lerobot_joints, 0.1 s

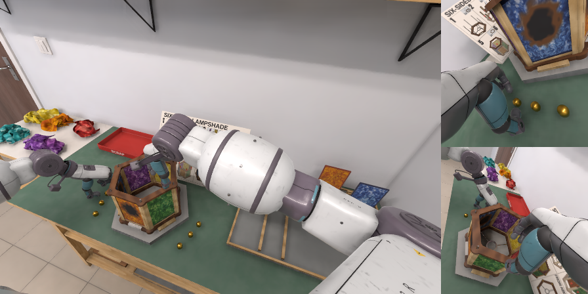R joints 58 50 -68 126 47 -63 31, 534 -63 238, 2 1 -100, 74 67 2, 53, tips 22 23 153, 33 96 154, 9 97 154. L joints 28 47 -41 96 62 -46 -21, 611 236 15, 3 -3 -100, -69 72 -5, 26, tips 24 -25 134, 25 -90 135, 9 -54 89. Torso joints 567. Base. Camera 105 -287 723, 78 7 -62, 12 -99 5
{"right_j1.pos": 58.4, "right_j2.pos": 50.3, "right_j3.pos": -67.6, "right_j4.pos": 125.8, "right_j5.pos": 47.0, "right_j6.pos": -63.0, "right_j7.pos": 30.8, "right_grip.pos": 45, "right_thumb_x.pos": 21.5, "right_thumb_y.pos": 22.6, "right_thumb_z.pos": 153.1, "right_index_x.pos": 33.5, "right_index_y.pos": 95.8, "right_index_z.pos": 154.5, "right_middle_x.pos": 8.9, "right_middle_y.pos": 97.0, "right_middle_z.pos": 154.4, "left_j1.pos": 27.8, "left_j2.pos": 46.7, "left_j3.pos": -40.7, "left_j4.pos": 95.5, "left_j5.pos": 62.1, "left_j6.pos": -45.5, "left_j7.pos": -21.1, "left_grip.pos": 22, "left_thumb_x.pos": 24.4, "left_thumb_y.pos": -25.1, "left_thumb_z.pos": 133.8, "left_index_x.pos": 24.7, "left_index_y.pos": -89.7, "left_index_z.pos": 135.0, "left_middle_x.pos": 8.7, "left_middle_y.pos": -54.1, "left_middle_z.pos": 88.8, "t1.pos": 567.1, "forward.pos": 0.0, "left.pos": 0.0, "turn_left.pos": 0.0}

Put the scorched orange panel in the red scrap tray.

{"right_j1.pos": 58.2, "right_j2.pos": 50.6, "right_j3.pos": -68.3, "right_j4.pos": 126.5, "right_j5.pos": 48.9, "right_j6.pos": -62.1, "right_j7.pos": 27.9, "right_grip.pos": 41, "right_thumb_x.pos": 21.5, "right_thumb_y.pos": 20.6, "right_thumb_z.pos": 153.1, "right_index_x.pos": 33.5, "right_index_y.pos": 94.8, "right_index_z.pos": 154.5, "right_middle_x.pos": 8.9, "right_middle_y.pos": 96.0, "right_middle_z.pos": 154.4, "left_j1.pos": 29.1, "left_j2.pos": 48.5, "left_j3.pos": -39.6, "left_j4.pos": 99.4, "left_j5.pos": 62.3, "left_j6.pos": -48.7, "left_j7.pos": -18.1, "left_grip.pos": 18, "left_thumb_x.pos": 24.4, "left_thumb_y.pos": -29.1, "left_thumb_z.pos": 132.8, "left_index_x.pos": 25.4, "left_index_y.pos": -86.6, "left_index_z.pos": 135.4, "left_middle_x.pos": 8.7, "left_middle_y.pos": -54.2, "left_middle_z.pos": 92.0, "t1.pos": 567.4, "forward.pos": 0.1, "left.pos": 0.0, "turn_left.pos": 0.0}
